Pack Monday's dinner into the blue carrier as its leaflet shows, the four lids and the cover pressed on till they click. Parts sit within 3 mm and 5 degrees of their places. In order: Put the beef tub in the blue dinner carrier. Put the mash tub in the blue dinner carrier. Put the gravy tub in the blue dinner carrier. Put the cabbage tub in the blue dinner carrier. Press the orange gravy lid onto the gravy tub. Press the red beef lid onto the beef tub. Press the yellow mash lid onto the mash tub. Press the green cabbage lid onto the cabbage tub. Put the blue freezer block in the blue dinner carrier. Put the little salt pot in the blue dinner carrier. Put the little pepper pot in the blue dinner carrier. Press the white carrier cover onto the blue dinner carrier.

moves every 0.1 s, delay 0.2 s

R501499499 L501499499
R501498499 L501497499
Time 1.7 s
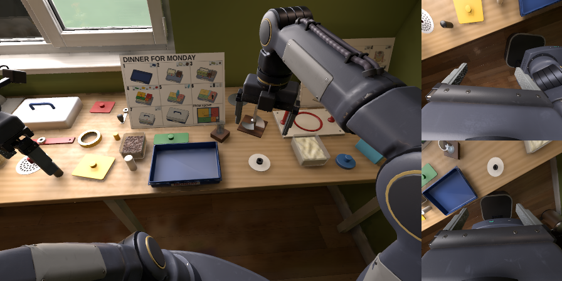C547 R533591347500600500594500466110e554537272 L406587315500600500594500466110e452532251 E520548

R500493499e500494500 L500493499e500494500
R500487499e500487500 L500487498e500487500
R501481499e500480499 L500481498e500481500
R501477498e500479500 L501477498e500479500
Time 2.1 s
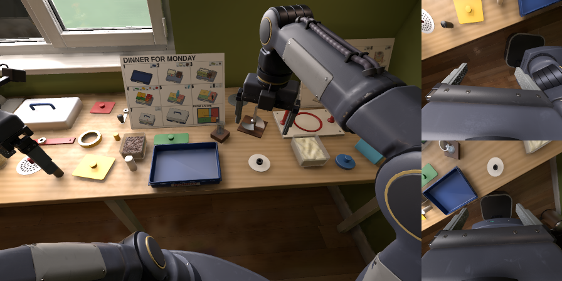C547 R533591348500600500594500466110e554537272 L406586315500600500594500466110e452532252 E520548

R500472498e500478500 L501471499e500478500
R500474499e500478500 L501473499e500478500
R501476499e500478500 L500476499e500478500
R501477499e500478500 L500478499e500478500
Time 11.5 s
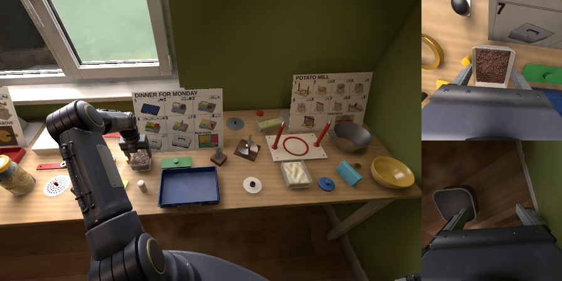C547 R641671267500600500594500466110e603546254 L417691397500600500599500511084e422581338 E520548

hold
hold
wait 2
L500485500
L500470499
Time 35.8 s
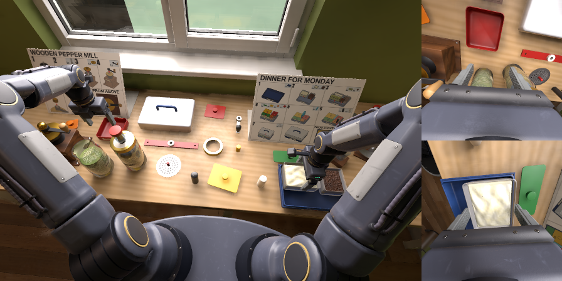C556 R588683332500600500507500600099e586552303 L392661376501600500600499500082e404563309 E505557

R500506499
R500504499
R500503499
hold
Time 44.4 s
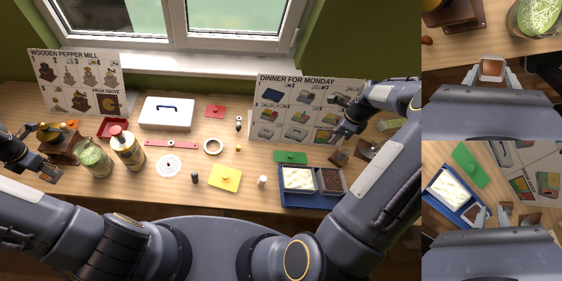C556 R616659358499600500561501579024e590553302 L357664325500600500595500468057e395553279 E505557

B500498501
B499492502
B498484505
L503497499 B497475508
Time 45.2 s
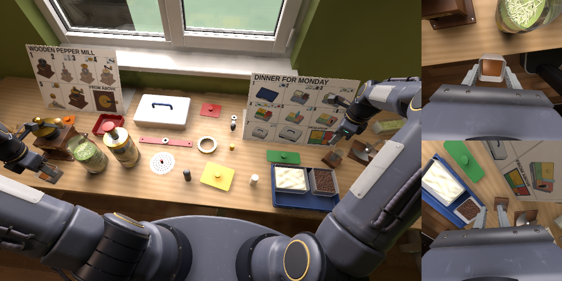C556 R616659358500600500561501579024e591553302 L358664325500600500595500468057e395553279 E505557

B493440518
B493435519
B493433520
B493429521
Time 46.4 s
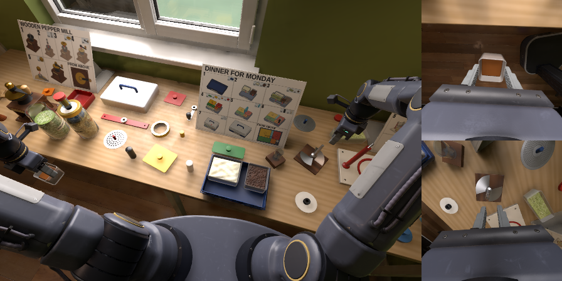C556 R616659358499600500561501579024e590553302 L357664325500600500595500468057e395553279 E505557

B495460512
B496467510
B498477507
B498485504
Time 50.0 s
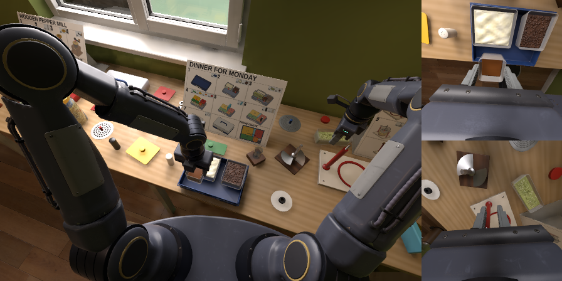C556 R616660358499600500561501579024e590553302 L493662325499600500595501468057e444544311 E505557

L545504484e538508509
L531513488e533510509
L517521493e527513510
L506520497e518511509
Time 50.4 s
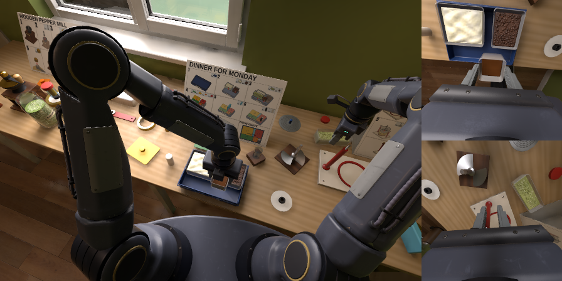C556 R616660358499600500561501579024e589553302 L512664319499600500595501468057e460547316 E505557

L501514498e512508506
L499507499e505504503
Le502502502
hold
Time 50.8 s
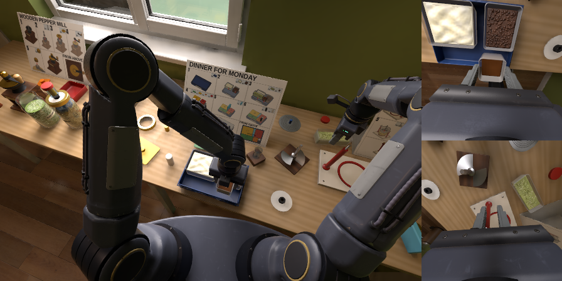C556 R616660358499600500561501579024e589553302 L514671318500600500595500468057e466551318 E505557

hold
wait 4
L499499500
hold
hold
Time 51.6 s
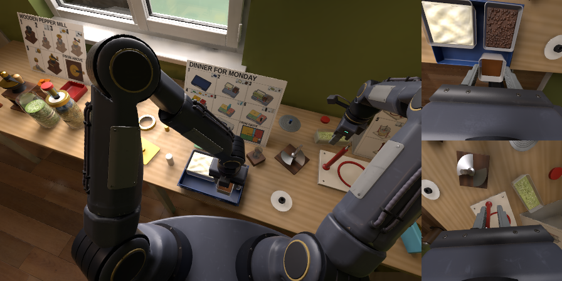C556 R616660358499600500561501579024e590553302 L514671318500600500595500468057e466551318 E505557

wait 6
L498501498500499500500
L498504497
L498507498
L498509499
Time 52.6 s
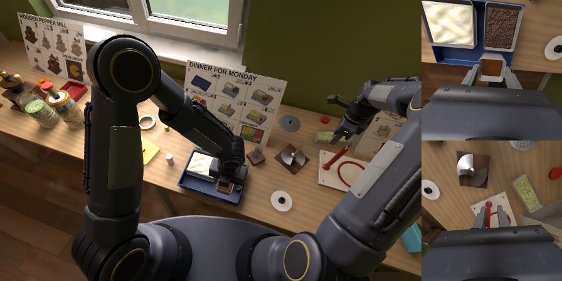C556 R616660358499600500561501579024e590553302 L514672318500600500595501469057e467551318 E505557

L499510500
L500510501
L500510501
L499511500
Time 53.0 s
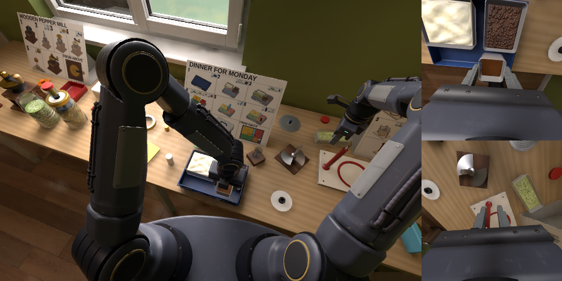C556 R616660358499600500561501579024e590553302 L514677318499600500595501469057e470553320 E505557

L499512499
L499513499
L499512498
L499511499
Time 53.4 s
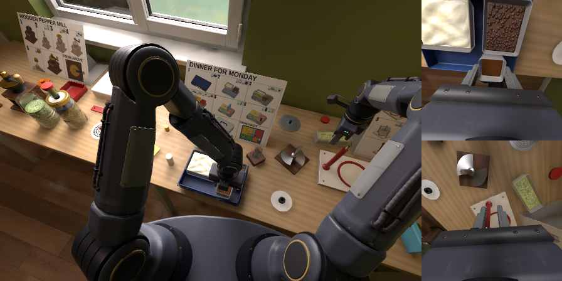C556 R616660358499600500561501579024e590553302 L514682318499600500595501469057e474556321 E505557

L499509499
L499507499e504506503
L499505499e502505503
L499503499e502504502
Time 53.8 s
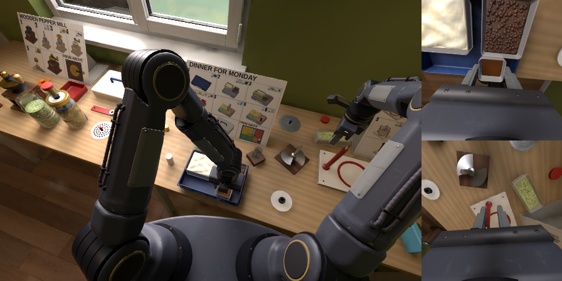C556 R616660358499600500561501579024e589553302 L514687318500600500595501469057e477559322 E505557

L499501499e501502501
Le500501501
hold
hold
L499500499501500500511
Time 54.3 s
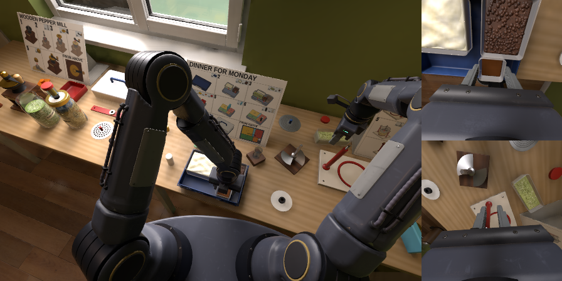C556 R616660358499600500561501579024e589553302 L514687318499600500595501469057e478559323 E505557

hold
hold
hold
hold
hold
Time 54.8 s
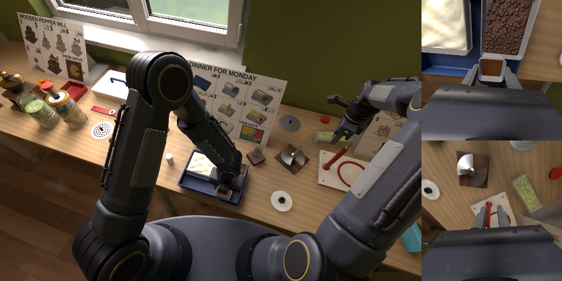C556 R616660358499600500561501579024e589553302 L514687318499600501595501469068e478559322 E505557

hold
hold
R500499500500505500500 L499487500
R502500502500510500500 L498474502500501500480
R503500503500515500500 L493469510499506499500
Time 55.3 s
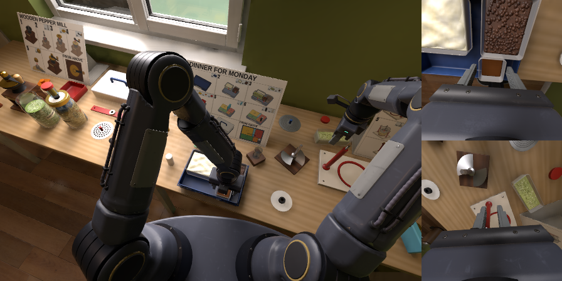C556 R616660358499600500563501578024e589553302 L514686318499600501595501469068e477558322 E505557

R504501504500517500500 L490475517499510499500
R504501504500518500500 L489486520499510500500
R505501504500519499500 L490494518500510500500
R505500504500519499500 L492499514500508500500
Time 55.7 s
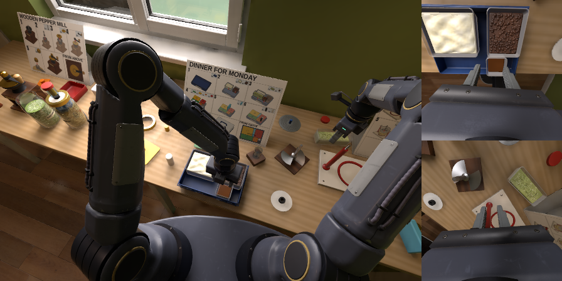C556 R618660360499600500580501560024e589555304 L511676325500600500591500458048e463554322 E505557

R505500503501519500500 L494500509500505500500
R505501503501519500500
R506501503500519500500 L499499500500501500500
R505501504500518500500
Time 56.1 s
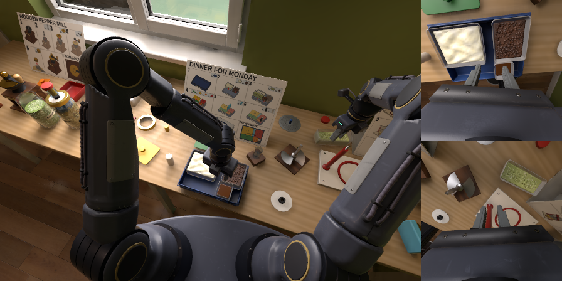C556 R620661362499600500594500535024e588556307 L508676329500600500587500451048e459556324 E505557

R505501504500518500500
R504500504500519500500
R504500504500519500500
R505501504500519499500
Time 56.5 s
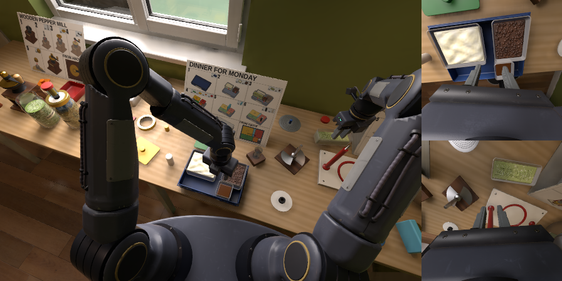C556 R623662364499600500600501508024e587559309 L508675329500600500587500450048e459556324 E505557

R505501504500519499500
R505501504500519500500
R505500504500518500500
R505501503500518500500
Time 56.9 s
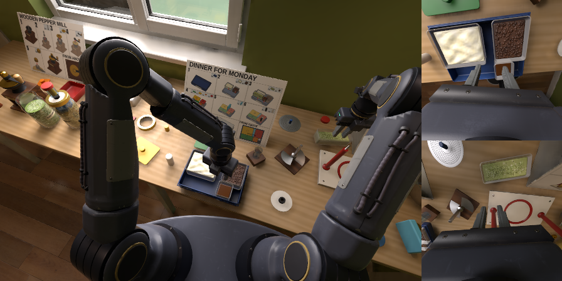C556 R625663366500600500598500480024e587561312 L508675329500600500587500450048e459556324 E505557

R504501503500519500500
R505500504501519500500
R505500504500519499500
R505501504500518499500
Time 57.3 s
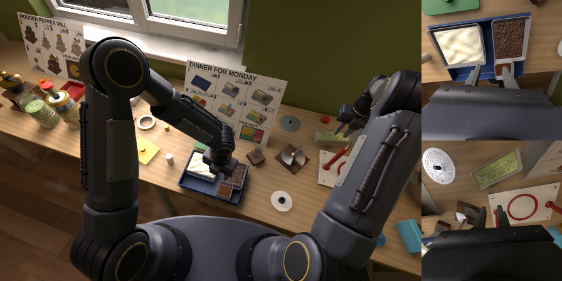C556 R628663368499600500589501454024e586564315 L508675329500600500587500450048e459556324 E505557

R504501504500519500500
R505501503500519500500
R505500503500519500500
R505500504501518500500
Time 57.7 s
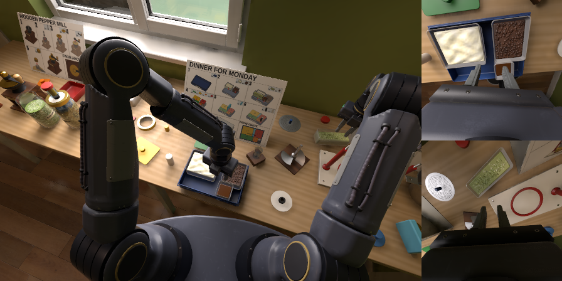C556 R630664370500600500572500431024e586567317 L508675329500600500587500450048e459556324 E505557

R505501504500519500500
R505501504500519500500e497511508
R505501503500519499500
R504501504500518499500
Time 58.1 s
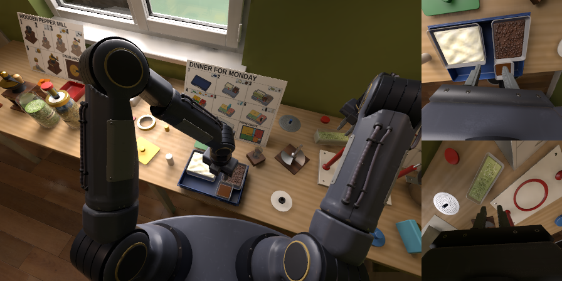C556 R633665372500600500550500414024e586571320 L508675329500600500587500450048e459556324 E505557

R504501504500519500500
R505503503500519500500
R505504504501518500500
R505506504500518500500
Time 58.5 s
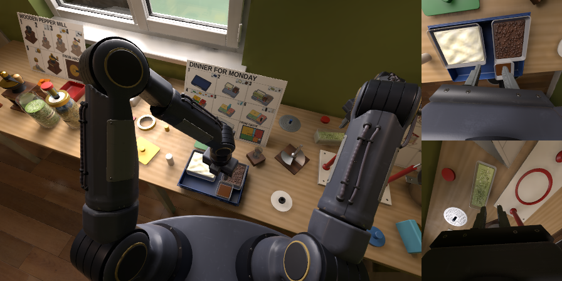C556 R635666374500600500524500403024e586575322 L508675329500600500587500450048e459556324 E505557

R504508503500518500500
R503513502500515500500
R503516502501511499500
R501517501500506499500
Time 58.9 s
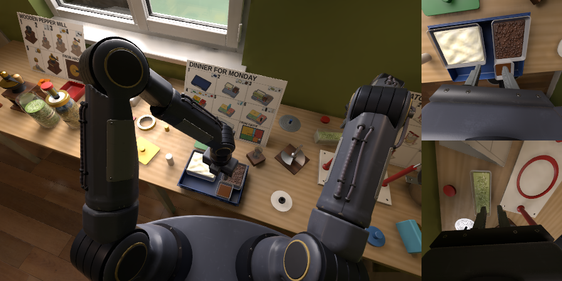C556 R637670376500600500499500400024e587580324 L508675329500600500587500450048e459556324 E505557

R500514500500503500500
R499508499
hold
hold
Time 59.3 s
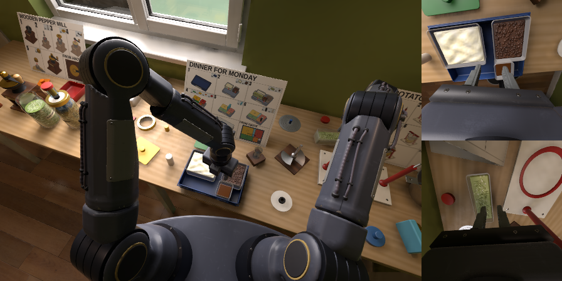C556 R638677376500600500493500400024e588584325 L508675329500600500587500450048e459556324 E505557

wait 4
R498498499
hold
hold
R499498499
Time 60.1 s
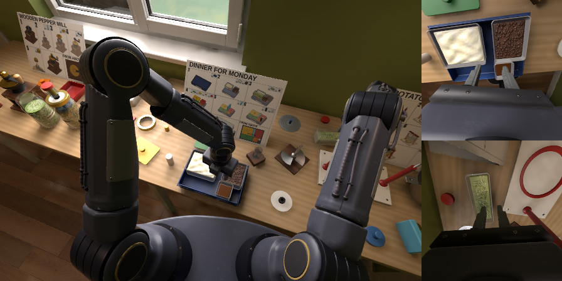C556 R638676376500600500493500400024e588584325 L508675329500600500587500450048e459556324 E505557

hold
R499500499
R500509499
R502518499
R502522498
R500519499
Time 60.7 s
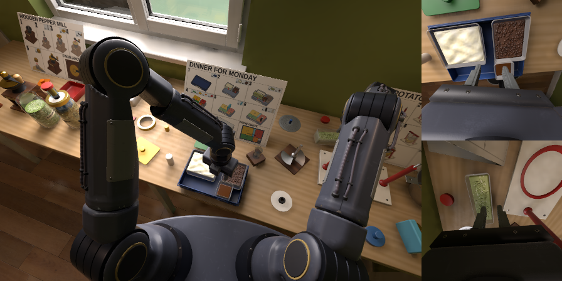C556 R638680376500600500493500400024e589587326 L508675329500600500587500450048e459556324 E505557

R499515499
R499512499
R499506499
R499501499
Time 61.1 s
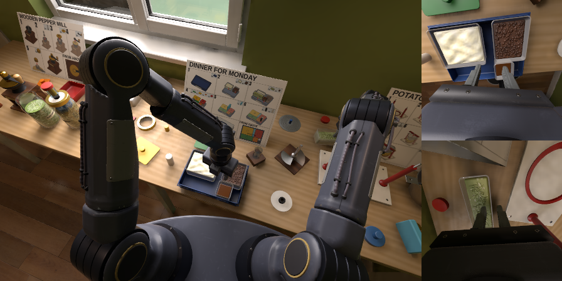C556 R639688376500600500493500400024e590592327 L508675329500600500587500450048e459556324 E505557

hold
R499499499501500499476
hold
R499498500500500500500
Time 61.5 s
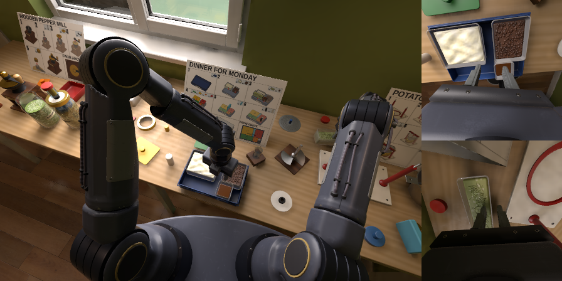C556 R639689376500600500493500400024e590592327 L508675329500600500587500450048e459556324 E505557

hold
R499499499
hold
hold
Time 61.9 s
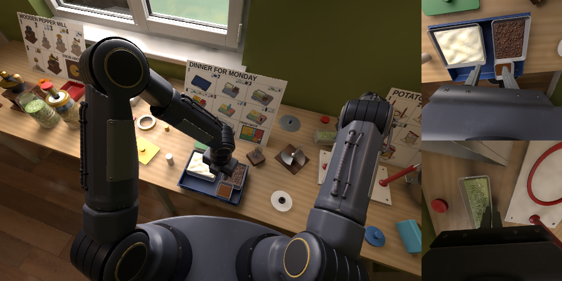C556 R639688376500600501493501400002e590592327 L508675329500600500587500450048e459556324 E505557

hold
R499485498
R499470498
R499455500
R497449498
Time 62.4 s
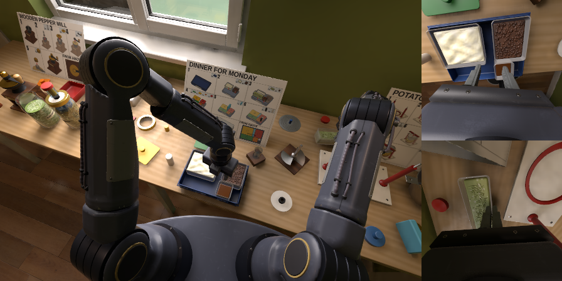C556 R638683376500600500493500400002e589588326 L508675329500600500587500450048e459556324 E505557

R494446492e487466491
R489447484
R485453477
R484454473
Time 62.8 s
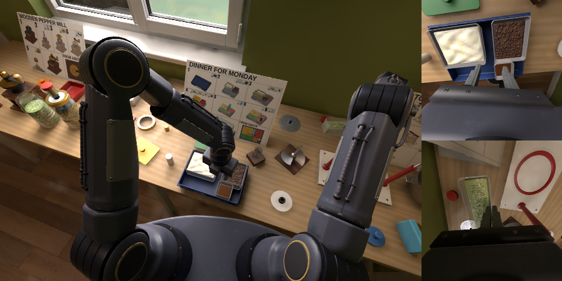C556 R636661372500600500493500400002e584572321 L508675329500600500587500450048e459556324 E505557

R485455471
R487456469
R489462464
R492469457
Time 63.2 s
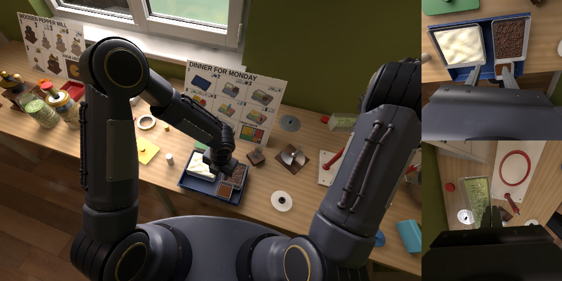C556 R630643361500600501493501400002e577554310 L508675329500600500587500450048e459556324 E505557

R498481451500501500500
R505492448
R513499449
R519505451
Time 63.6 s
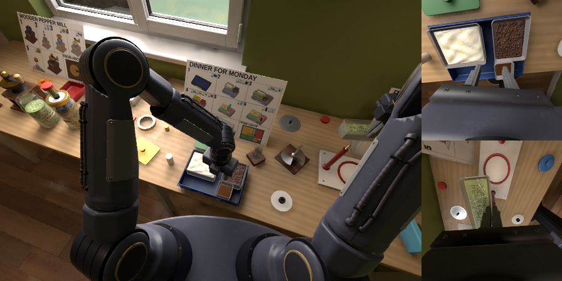C556 R630634341500600501492501400002e576542295 L508675329500600500587500450048e459556324 E505557

R519521462
R516536472
R513543481 L499500500
R510543485
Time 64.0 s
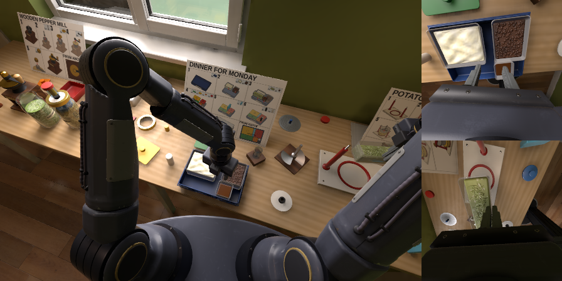C556 R638643325500600500492500400002e582541291 L508675329500600500587500450048e459556325 E505557

R508539488
R507531491e512517515
R504520493e508513511
R502514495e507509507
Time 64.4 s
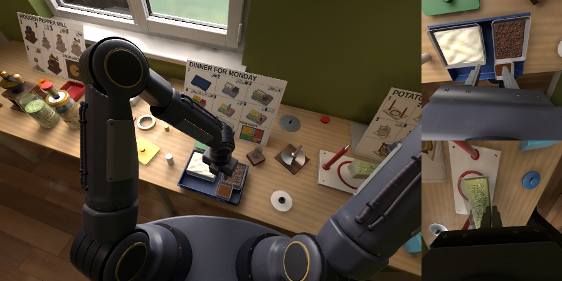C556 R642660320500600500492500400002e588549297 L508675329500600500587500450048e459556324 E505557

R501506497e504504503
Re502502501
R499498499
hold
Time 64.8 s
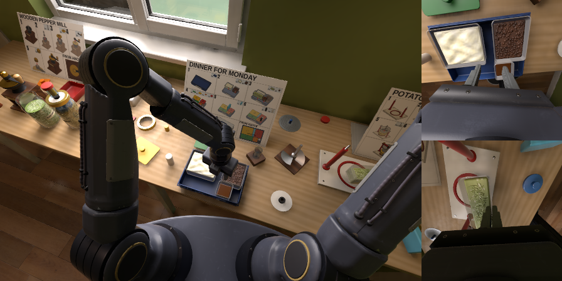C556 R643664319500600500492500400002e590551299 L508675329500600500587500450048e459556324 E505557

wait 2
B500502500
B500506499
B501513497
B501521495
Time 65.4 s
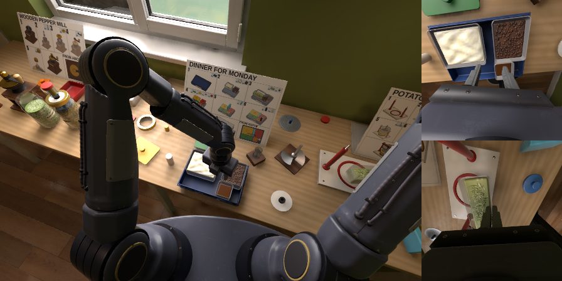C556 R643664319500600500492500400002e589551299 L508675329500600500587500450048e458556324 E505557

B502529493
B502536492
B502542491
B502548490
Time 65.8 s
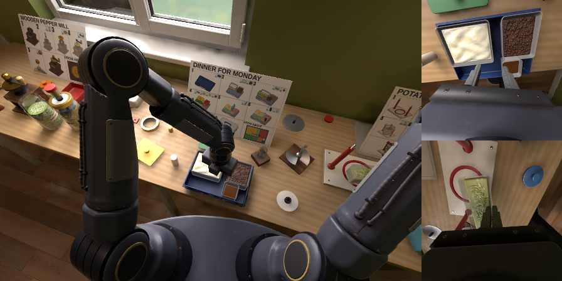C556 R643664319500600500492500400002e587550299 L508675329500600500587500450048e457556325 E505557

B503553488
B504559487
B504562486
B504566485
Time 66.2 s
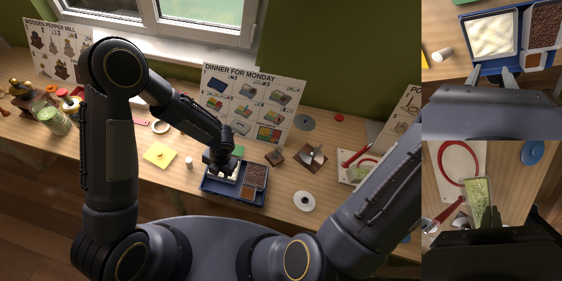C556 R643664319500600500492500400002e586551299 L508675329500600500587500450048e456556325 E505557

B504568485
B505571485
B505573484
B505573484
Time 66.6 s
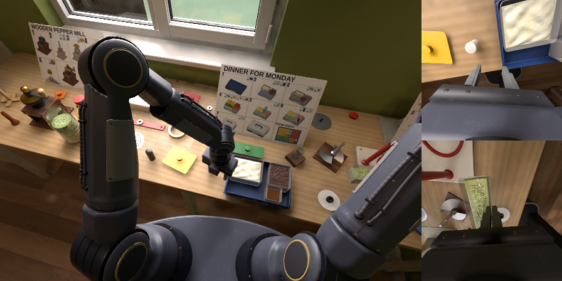C556 R643664319500600500492500400002e586551299 L508675329500600500587500450048e455556325 E505557

B505574483
B505574483
B504570485
B504569485
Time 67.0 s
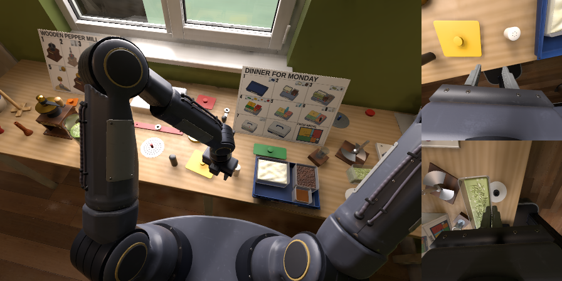C556 R643664319500600500492500400002e587551299 L508675329500600500587500450048e456556325 E505557

B504564486
B504561486
B503557487
B503553488
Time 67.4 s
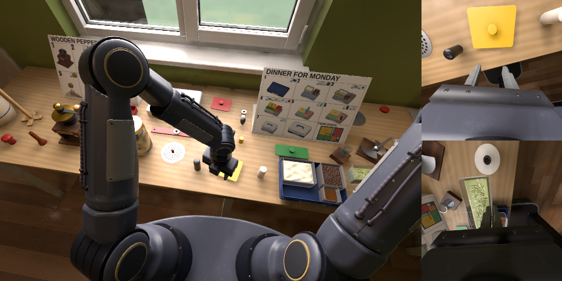C556 R643664319500600500492500400002e588551299 L508675329500600500587500450048e457556325 E505557

B503548490
B503542491
B502534492
B501527494
